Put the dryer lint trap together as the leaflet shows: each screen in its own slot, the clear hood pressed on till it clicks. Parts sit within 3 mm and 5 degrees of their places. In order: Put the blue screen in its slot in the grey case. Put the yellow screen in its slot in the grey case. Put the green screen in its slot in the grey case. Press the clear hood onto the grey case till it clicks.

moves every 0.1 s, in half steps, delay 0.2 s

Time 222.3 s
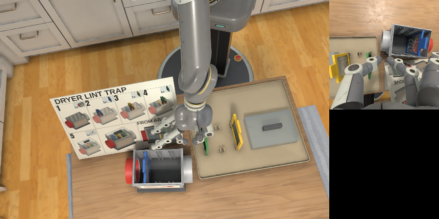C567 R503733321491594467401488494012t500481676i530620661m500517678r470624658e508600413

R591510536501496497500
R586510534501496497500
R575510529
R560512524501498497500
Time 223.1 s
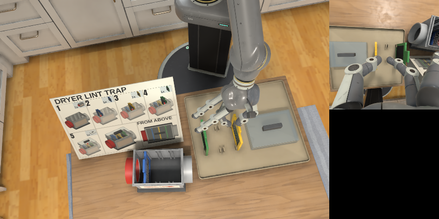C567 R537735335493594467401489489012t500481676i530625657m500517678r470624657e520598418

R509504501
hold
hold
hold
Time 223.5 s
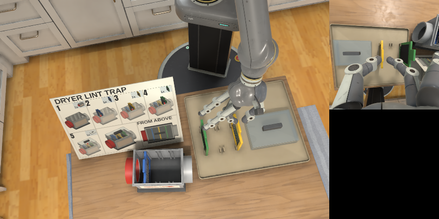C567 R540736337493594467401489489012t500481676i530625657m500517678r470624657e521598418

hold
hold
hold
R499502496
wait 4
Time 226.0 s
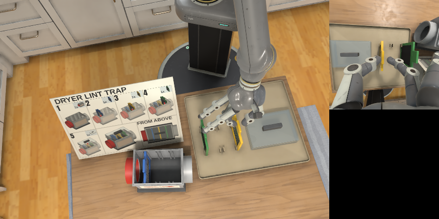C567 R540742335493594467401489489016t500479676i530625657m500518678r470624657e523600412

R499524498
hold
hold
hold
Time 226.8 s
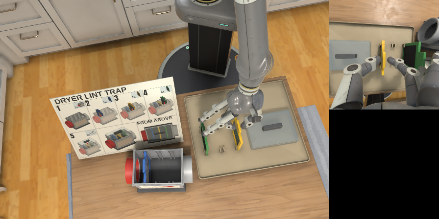C567 R540747335493594467401489489015t500480676i530625657m500518678r470624657e525602409

Rt500505500m500495500
Rt500505500m500495500
Rt500501500m500499500
Rt500505497i500498502m500492496r500498502
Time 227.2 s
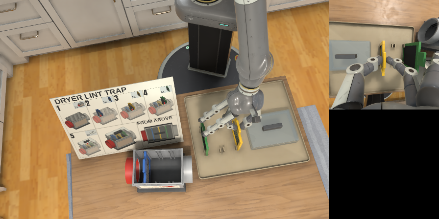C567 R540747335493594467401489489005t500485676i530625657m500513679r470624657e525602409

Rt500510495i500494505m500484492r500493506
R499498498t500514493i500492507m500479489r500493506
R499482498t500513494i500492506m500480490r500492506
R499462496t500513494i500492506m500480491r500492506
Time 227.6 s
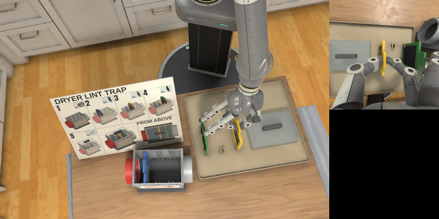C567 R540747335493594467401489489002t500486675i530620661m500512677r470619662e525602409

R496442495i500492506r500492506
R487432494i500492505r500492505
R466426489503502501500i500492505r500492505
R444424483503504501500i500494504r500492505
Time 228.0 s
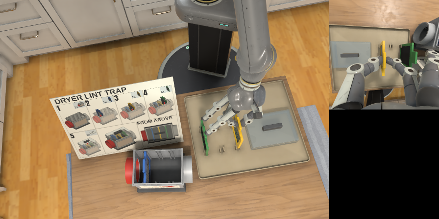C567 R538735335493594467401489489002t500486675i530610669m500512677r470610669e521598418

R434422478500504500500i500493504r500492505
R428424478500504500500
R423430478i500498501r500497501
R419440473502504499500i500498501
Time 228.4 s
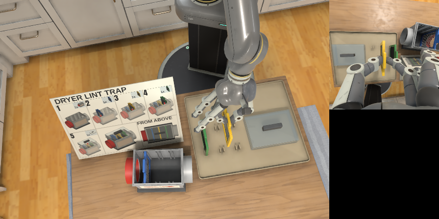C567 R525717331492594467401489492002t500486675i530601674m500512677r470600675e516594429

R410462466502506499500
R403482460500506500500i500498501r500497501
R402496451500506500500
R405502446501506502500i500498501r500496502
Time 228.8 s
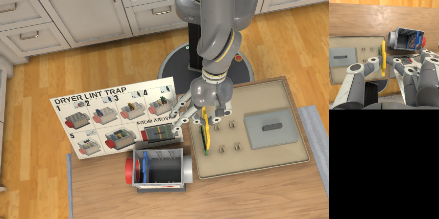C567 R505707325491594468401489495002t500486675i530600675m500512677r470598675e513594429

R408504443499506503500
R412502442498506501500e466512472
R419502445498506501500
R428502450
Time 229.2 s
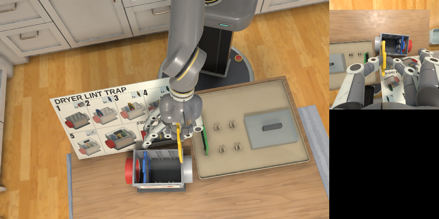C567 R485707313490594468401489499002t500486675i530598675m500512677r470594677e505598418

R443502457498504501500
R457502467
R476500477
R492498486499502503500
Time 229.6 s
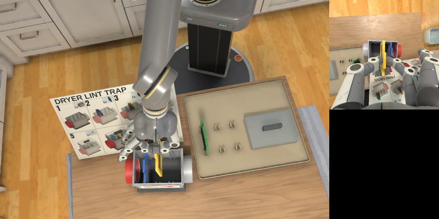C567 R470708304489594468401490502002t500486675i530598675m500512677r470594677e499602411

R506498493
hold
hold
hold
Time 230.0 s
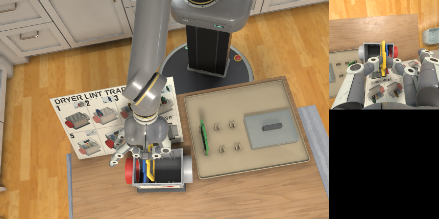C567 R468707302488594468401489503002t500486675i530598675m500512677r470594677e500602411

hold
hold
R492508495
R491508493
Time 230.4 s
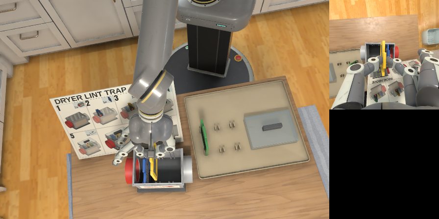C567 R469707302488594468401488503002t500486675i530598675m500512677r470594677e499603410

R493508494
hold
hold
hold
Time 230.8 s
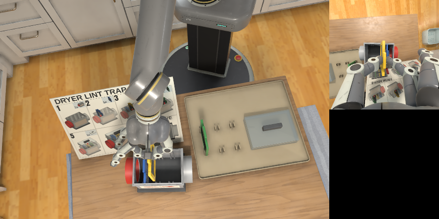C567 R467708302488594468401489503002t500486675i530598675m500512677r470594677e499603409

hold
hold
hold
hold
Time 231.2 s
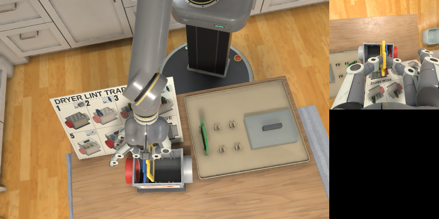C567 R467708302488594468401489503002t500486675i530598675m500512677r470594677e500603410

R501504497
hold
hold
hold
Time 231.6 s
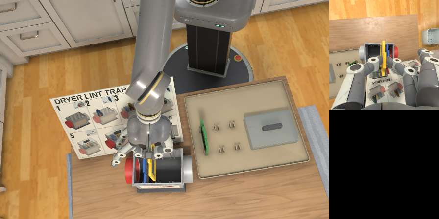C567 R468707302488594468401488503002t500486675i530598675m500512677r470594677e500603410

hold
hold
hold
hold
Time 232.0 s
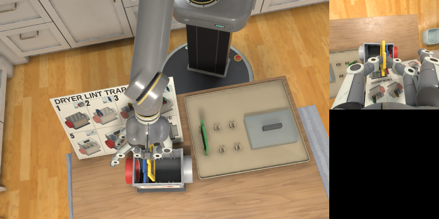C567 R467708302488594468401489503002t500486675i530598675m500512677r470594677e500603410

hold
hold
hold
hold
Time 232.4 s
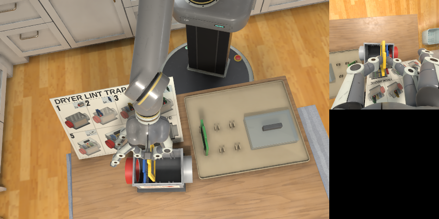C567 R468708302488594468401489503002t500486675i530598675m500512677r470594677e500603410

hold
hold
hold
hold
hold
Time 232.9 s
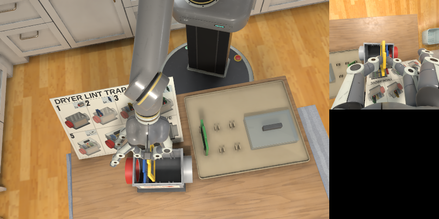C567 R468708302488594468401489503002t500486675i530598675m500512677r470594677e500603410

R504516499
R508528499
R510532498
R508528499500498500500
R506522500
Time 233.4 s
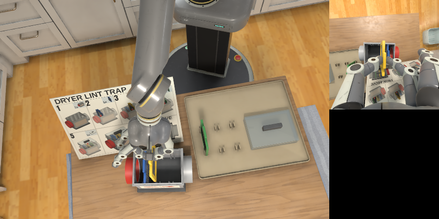C567 R469712301488594468401489503002t500486675i530598675m500512677r470594677e500603409

R506516500
hold
R504504499
hold
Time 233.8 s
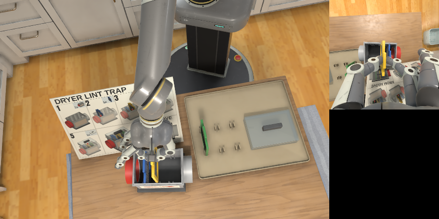C567 R469715302489594468401489502002t500486675i530598675m500512677r470594677e499604408

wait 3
R504502499
R506502500
R511500502
hold
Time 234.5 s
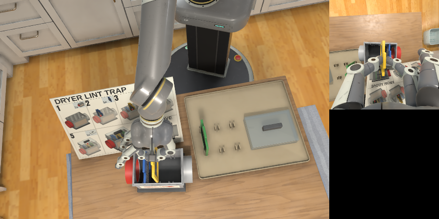C567 R470715302489594468401489502002t500486675i530598675m500512677r470594677e500604408

hold
hold
R499506496
R496510495
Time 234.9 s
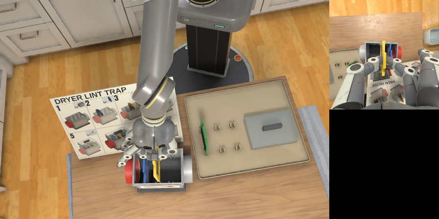C567 R470715302489594468401489502002t500486675i530598675m500512677r470594677e500604408

R496512495
R496512495503502501500
R499514496
R504518499500500500500
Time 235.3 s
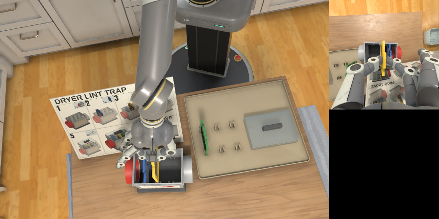C567 R469716302488594469401489503002t500486675i530598675m500512677r470594677e499604407

R504520500
R502524499
R503536497
R503550497
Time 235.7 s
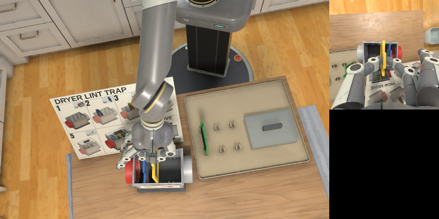C567 R469720302488594468401489503002t500486675i530598675m500512677r470594677e499605405

R502564499
R502572499
R504568499
R504558499
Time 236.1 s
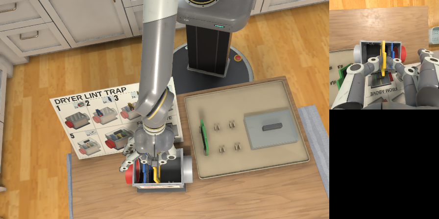C567 R469733302488594469401489503002t500486675i530598675m500512677r470594677e498609399

R502546499
R502536499
R504526499
R504518499
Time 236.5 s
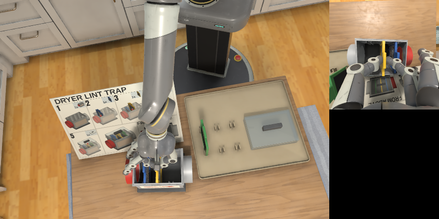C567 R469743302488594469401489503002t500486675i530598675m500512677r470594677e497613394

R502510499e471504509
Re472502511
hold
hold
